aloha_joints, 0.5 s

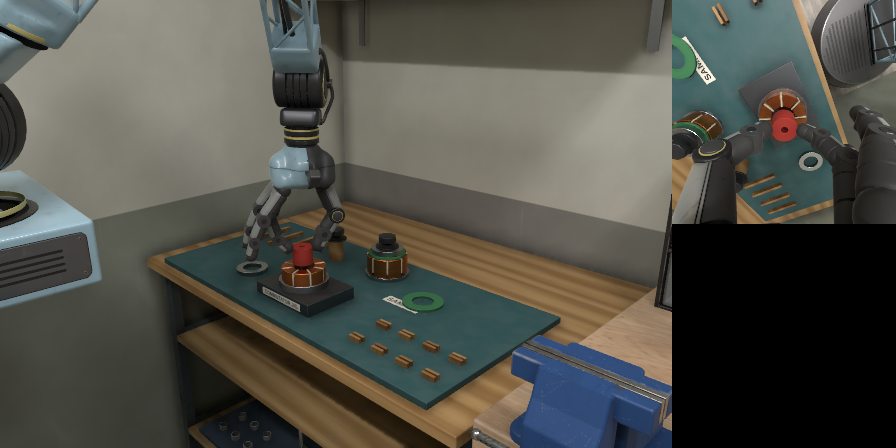R joints 36 39 45 126 -47 36 -111, 564 16 121, -3 1 -100, -90 44 3, 31, tips 0 -28 176, 30 94 177, 0 27 178, -30 95 176. Torso joints 588. Camera -25 -826 497, 59 74 -32, 78 -63 -3
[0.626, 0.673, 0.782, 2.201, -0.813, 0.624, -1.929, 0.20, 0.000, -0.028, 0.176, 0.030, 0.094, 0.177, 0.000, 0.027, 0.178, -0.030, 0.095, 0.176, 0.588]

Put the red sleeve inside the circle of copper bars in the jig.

[0.608, 0.701, 0.755, 2.194, -0.834, 0.610, -1.917, 0.11, 0.000, -0.020, 0.174, 0.030, 0.094, 0.177, 0.000, 0.016, 0.175, -0.030, 0.095, 0.176, 0.588]
